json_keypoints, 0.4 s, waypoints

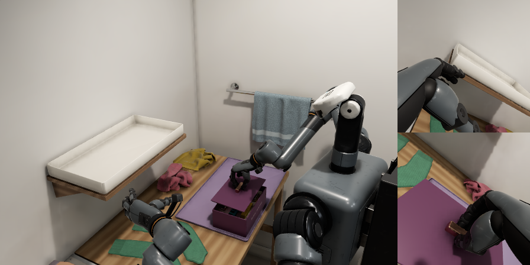R 486 -126 148, 5 2 -100, 98 20 6, 11, tips 17 32 124, 25 59 125, 6 60 124, -14 43 57. L 457 359 382, 57 -77 -28, -81 -57 -10, 96, tips 17 13 122, 29 -106 123, 6 -107 125, -18 -107 121. Base. Camera -204 837 974, 62 -65 -43, -74 -67 -4
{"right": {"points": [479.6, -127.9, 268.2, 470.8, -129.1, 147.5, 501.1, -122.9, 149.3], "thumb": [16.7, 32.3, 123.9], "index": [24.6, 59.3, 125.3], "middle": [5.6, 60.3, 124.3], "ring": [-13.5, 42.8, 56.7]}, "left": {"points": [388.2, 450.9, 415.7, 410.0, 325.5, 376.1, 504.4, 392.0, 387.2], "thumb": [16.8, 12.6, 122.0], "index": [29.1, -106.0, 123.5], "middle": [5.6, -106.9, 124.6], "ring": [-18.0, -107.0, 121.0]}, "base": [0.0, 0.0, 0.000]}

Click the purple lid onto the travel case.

{"right": {"points": [472.0, -124.7, 256.3, 467.9, -124.9, 135.9, 487.4, -120.8, 136.9], "thumb": [19.9, 49.5, 118.7], "index": [23.6, 47.3, 121.2], "middle": [5.6, 54.5, 121.2]}, "left": {"points": [388.1, 450.4, 415.6, 409.8, 325.0, 375.9, 504.2, 391.6, 387.1]}, "base": [0.1, 0.0, 0.000]}
